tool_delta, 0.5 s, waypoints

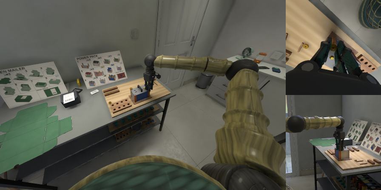R 51 493 631, 0 100 0, -64 0 -77, 19. Camera 618, 0 67 74, 100 0 0

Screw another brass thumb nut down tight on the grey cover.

R500501500500500614481
